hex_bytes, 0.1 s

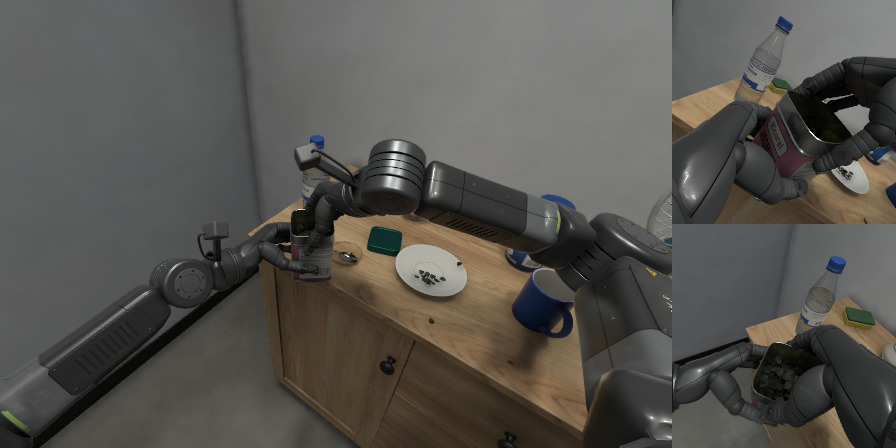R -25 359 416, -42 91 -5, -11 0 99, 68, tips 15 8 125, 21 92 127, 4 90 125, -12 91 122, -27 91 108. L -21 409 418, 93 35 9, 7 6 -100, 67, tips 17 -7 124, 20 -89 125, 3 -88 125, -13 -88 122, -28 -85 109. Camera 499, 4 63 78, 100 -6 0

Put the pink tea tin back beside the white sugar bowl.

7FB80580580B80281773380080C7F38017EB7F47FF7F27F38008008007F47EE8028008008008008008007647E68A686680078E8308017A48198077C080E7F97CB7F6
